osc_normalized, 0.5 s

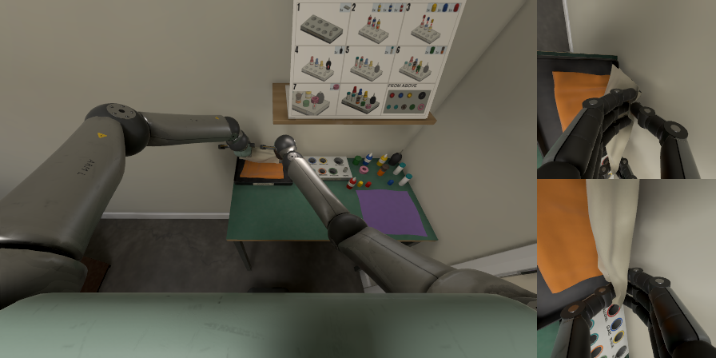R 771 -59 114, 63 0 -78, 78 0 63, 0, tips 0 -18 143, 23 -4 145, 0 -1 146, -23 -3 145. L 764 111 134, 60 0 -80, 80 0 60, 0, tips 0 14 144, 23 4 144, 0 -2 148, -23 2 144. Base. Head 0 54. Camera 130 1 783, 58 0 -81, 0 -100 0

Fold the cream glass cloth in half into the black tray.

[0.102, -0.008, 0.012, 0.000, 0.000, 0.000, 1.00, 0.000, 0.000, 0.000, 0.000, 0.000, 0.000, 0.000, 0.000, 0.000, 0.000, 0.000, 0.000, 0.034, -0.011, -0.038, 0.000, 0.014, -0.012, 1.00, 0.000, 0.000, 0.000, 0.000, 0.000, 0.000, 0.000, 0.000, 0.000, 0.000, 0.000, 0.000, 0.000, 0.000, 0.000, 0.000, 0.000]
